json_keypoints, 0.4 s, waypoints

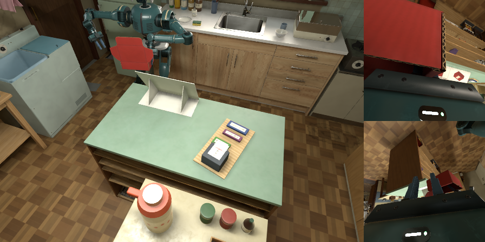R 397 -282 1030, 24 53 -81, -91 42 1, 30. L 426 161 955, 56 8 -82, -11 99 2, 9. Base. Camera 1870 821 1945, -65 -18 -74, -25 97 -1
{"right": {"points": [368.6, -346.7, 1127.6, 419.7, -292.9, 1030.1, 374.7, -272.1, 1030.6]}, "left": {"points": [358.2, 152.0, 1054.1, 424.2, 175.8, 955.6, 427.5, 147.0, 955.2]}, "base": [0.0, 0.0, 0.000]}

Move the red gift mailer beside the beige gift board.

{"right": {"points": [368.3, -346.7, 1127.5, 419.4, -292.9, 1030.0, 374.4, -272.1, 1030.5]}, "left": {"points": [357.8, 151.9, 1054.6, 424.5, 170.9, 956.1, 426.8, 151.0, 955.9]}, "base": [-4.3, 7.6, -0.010]}
